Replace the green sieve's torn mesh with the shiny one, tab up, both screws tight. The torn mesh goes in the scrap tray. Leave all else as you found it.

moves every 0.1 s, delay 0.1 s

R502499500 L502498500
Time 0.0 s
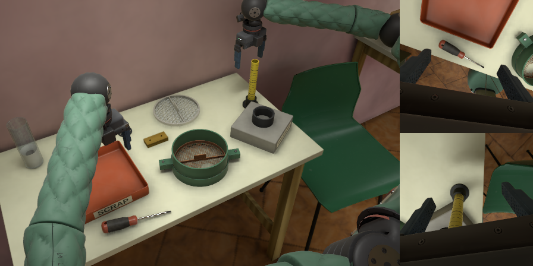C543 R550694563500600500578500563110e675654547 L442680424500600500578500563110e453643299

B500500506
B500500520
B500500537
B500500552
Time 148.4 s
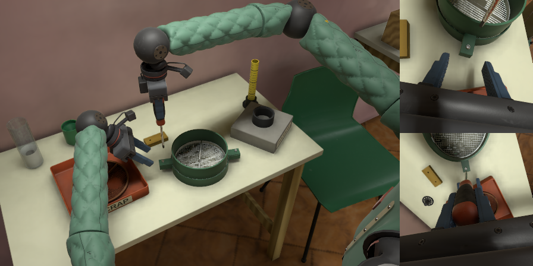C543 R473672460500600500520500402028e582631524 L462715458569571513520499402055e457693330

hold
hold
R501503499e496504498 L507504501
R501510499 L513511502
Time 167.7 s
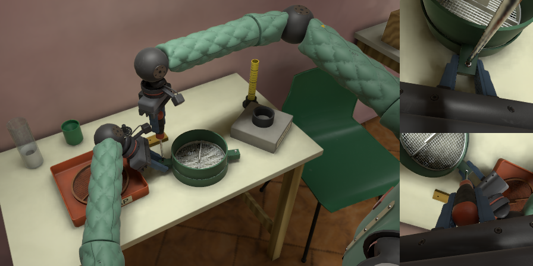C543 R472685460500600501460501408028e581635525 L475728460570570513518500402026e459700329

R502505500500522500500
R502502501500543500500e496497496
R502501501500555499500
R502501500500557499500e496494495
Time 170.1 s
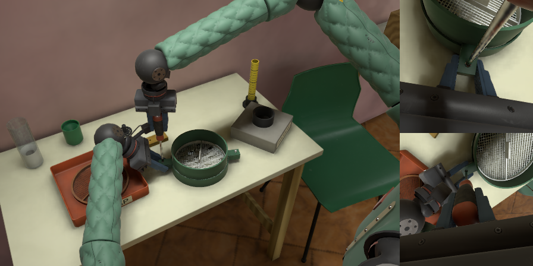C543 R472686460500600500599500487028e585602511 L475728460570570513518500402026e459700329

R502501500500536501500
hold
R501501501500502500500
R501501501
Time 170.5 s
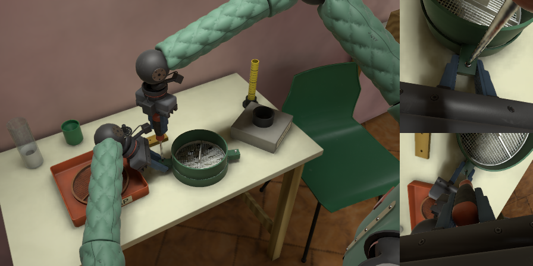C543 R472686460499600500585501448028e586596508 L475728460570570513518500402026e459700329

Re493506498
hold
hold
R501497500
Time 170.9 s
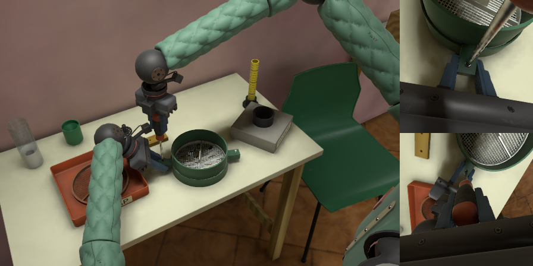C543 R472686460500600500585500447028e586595507 L475728460570570513518500402026e459700329

R501494500500496500500
R502493500500477500500
R502495500500457501500e493523512
R502498501500446501500e492527514
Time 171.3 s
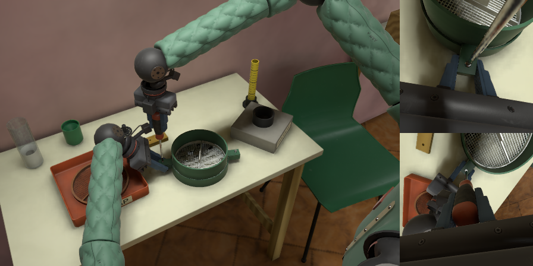C543 R472685460500600500594500466028e586597508 L474728460570570513518500402026e459700329

R502498500500442500500
R502498500500442500500e491530512
R502499500500443500500
R502498500500443500500e492527509
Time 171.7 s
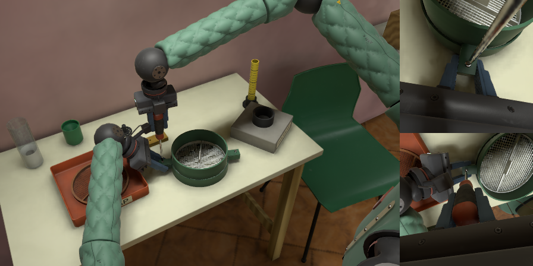C543 R472685460500600500590500544028e585605514 L474728460570570513518500402026e459700329

R502499500500443500500e491526508
R502498500500443500500
R502498500500443500500e491524506
R502499500500442500500
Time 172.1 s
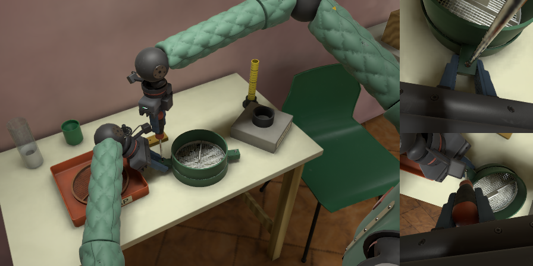C543 R473685460500600500531500595028e585614518 L474728460570570513518500402026e459700329

R502498501500442500500e491523504
R502499501500442500500
R501498501500443500500e492521503
R501499500500443500500
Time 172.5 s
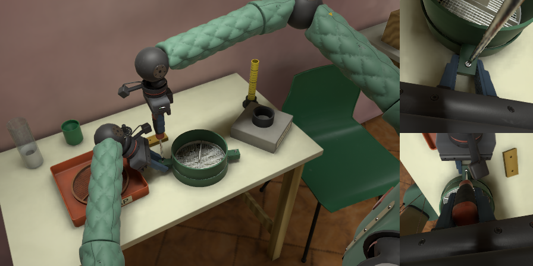C543 R473685460501600500444500583028e583623522 L475728460570570513518500402026e459700329

R501498500500442500500e491519501
R502499500500443500500
R502498500500443500500e493518501
R502499500500443500500
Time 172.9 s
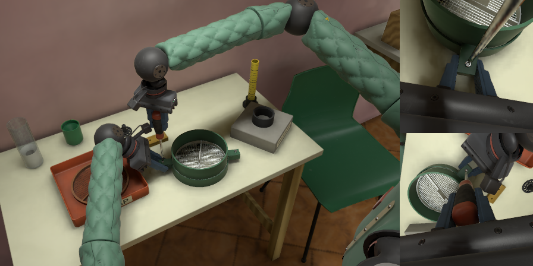C543 R473685460501600500404501526028e583627523 L475728460570570513518500402026e459700329

R501498500500443500500e493517500
R501499500500443500500
R501498500500442500500e493517500
R501498500500443500500e494515500
